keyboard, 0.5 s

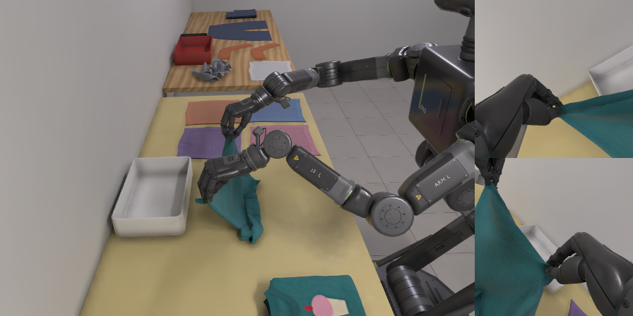R -38 615 1114, -38 91 -18, -82 -42 -39, 0, tips 15 38 126, 21 52 126, 6 53 127, -13 47 121, -28 49 109. L -93 610 807, -42 91 -7, 89 42 15, 0, tips 15 -41 125, 23 -54 127, 3 -48 125, -13 -47 122, -27 -49 109. Base. Camera 823, -1 53 85, 100 3 0

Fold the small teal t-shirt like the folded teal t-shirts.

-
